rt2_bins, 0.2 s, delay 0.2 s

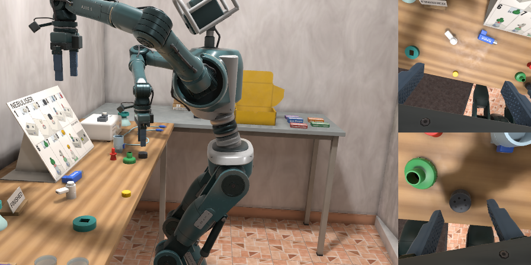R 286 -39 68, 0 -1 -100, 32 -95 1, 62. L 441 352 374, 0 0 -100, 0 -100 0, 110. Base. Camera 7 1524 522, 3 -97 -25, -100 -4 4

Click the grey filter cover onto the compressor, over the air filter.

0 128 128 128 128 128 128 110 128 128 128 128 128 128 0 128 128 128
